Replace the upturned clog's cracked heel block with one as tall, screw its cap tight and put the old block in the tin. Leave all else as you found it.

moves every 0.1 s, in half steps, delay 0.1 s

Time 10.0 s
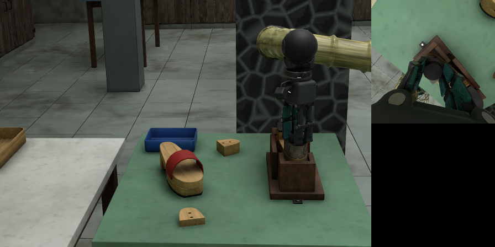C518 R568634628500600499449500586041e568599746

R503502498500430500500
R501502497500470500500
hold
hold
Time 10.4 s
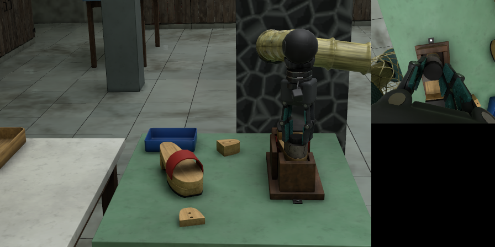C518 R568634628500600500413500549041e568601746

R500500500500500500500
hold
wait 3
R501500497500506500513e502488499
R501502497500518500500e505466501
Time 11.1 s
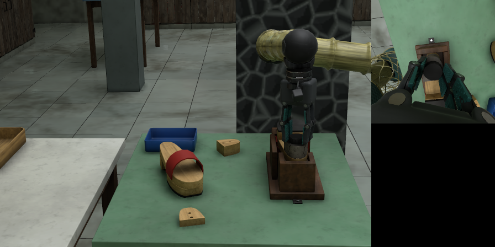C518 R568634628500600500413500549041e568601746

R502502499501548502500
R500498500501576502500
R500498500500592500500e508466505
R500498500498600501500e508470505
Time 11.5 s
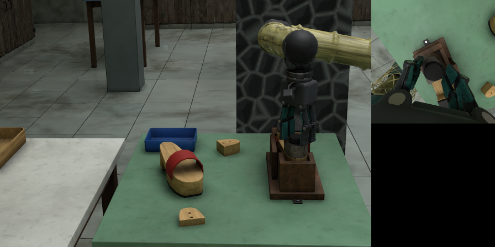C518 R568634628500600500441500580054e569593747

R500500500499604503500e507474503
R500500500501606502500e507474503
R502500499500606500500e508470502
R500498500500606500500e509468504
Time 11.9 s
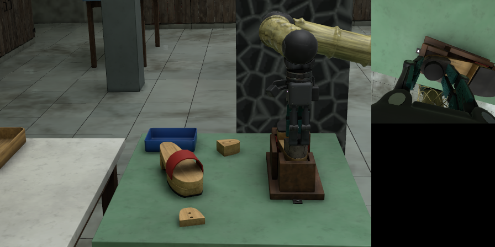C518 R568634628500600500515500599054e571587747

R501498502501606502500e509468504
R500498500501606502500e510468501
R499500498499604503500e510468501
R500500500499604503500e512466500
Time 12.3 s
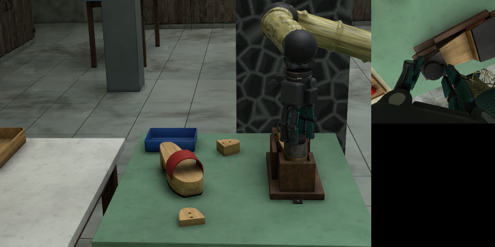C518 R568634628500600500581500558054e573580748

R501500502500606500500
R500498500500606500500e513462499
R500498500501604502500e512466497
R500500500501604502500e514464496
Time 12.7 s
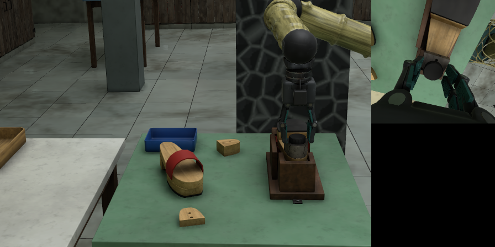C518 R568634628500600500599500483054e575572748

R500500500500606500500e517460497
R500498500498606501500e519458496
R500498500501604502500e520456495
R500498500501604502500e521456492
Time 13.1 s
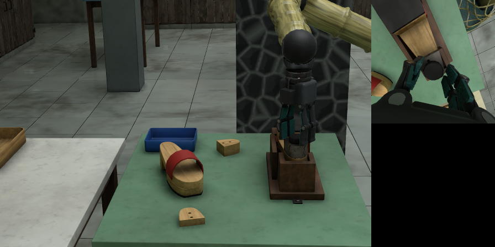C518 R568634628500600500557500418054e579563747

R500498500499606503500e523454491
R500498500499608503500e524452490
R501498502500608500500
R500500500500608500500e530450484
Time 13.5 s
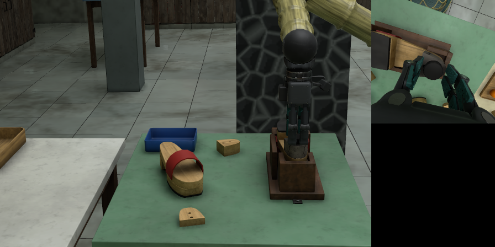C518 R568634628500600500480500402054e584553745

R500498500501610502500e532450483
R498498501499610503500e534448480
R498498501499610503500e538446478
R502498499500578500500
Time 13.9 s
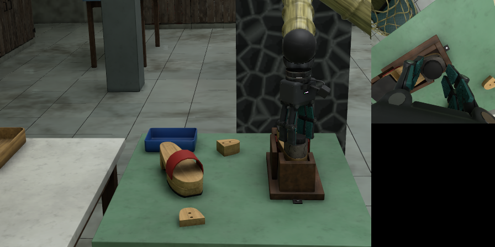C518 R568634628500600500415500448054e591542741

R500498500500532500500
hold
R501500502500500500500
R502500499
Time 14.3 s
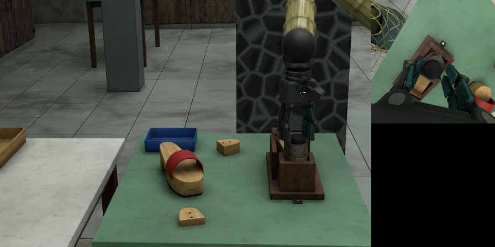C518 R568634628500600500404500471054e595537738

hold
hold
R502500499500494500478
R502500496500482500500
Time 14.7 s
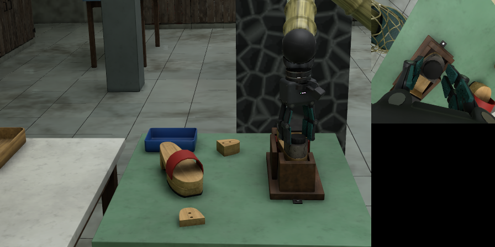C518 R568634628500600500405500470054e595537738

R502500496500446500500e477530516
R499500498499410498500
R499500498499392498500e461556525
R502500499499388498500e462560522
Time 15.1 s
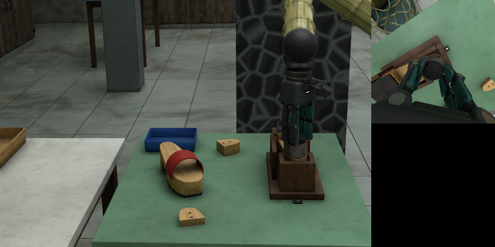C518 R568634628500600500429500429042e591542740

R502502499499388498500e465560519
R501502497501388497500e469556514
R501502497501390497500e471552510
R501502497501394497500e475550508
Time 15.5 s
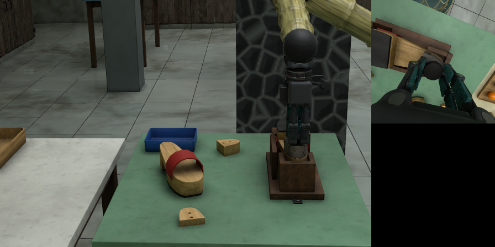C518 R568634628500600499505500400042e584554745

R501502497502394499500e476548507
R502502496500394500500e477548504
R501502497499394498500e480546505
R502502496501394497500e481544504
